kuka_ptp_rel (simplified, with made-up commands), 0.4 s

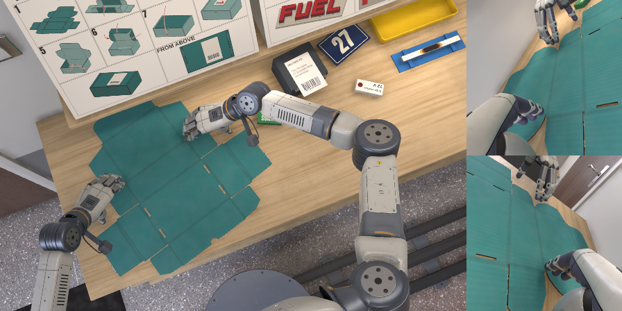R joints 59 38 -81 72 109 -42 -59, 600 -138 25, 4 12 -99, 32 94 12, 96, tips 15 -12 123, 21 106 124, 4 106 125, -13 107 122, -28 104 102. L joints 32 45 -47 91 74 -46 -31, 559 185 27, 8 -10 -99, -58 80 -13, 96, tips 15 12 123, 21 -106 124, 4 -106 125, -13 -107 122, -28 -104 102. Torso joints 794. Base. Camera 220 -25 1332, 22 -11 -97, -48 -87 -1

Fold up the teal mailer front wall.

R: PTP_REL {A1 -0.40, A2 -0.40, A3 0.25, A4 -0.80, A5 0.18, A6 -0.05, A7 -0.70}
L: PTP_REL {A1 -0.11, A2 -0.42, A3 -0.15, A4 -0.77, A5 0.07, A6 0.33, A7 -0.58}
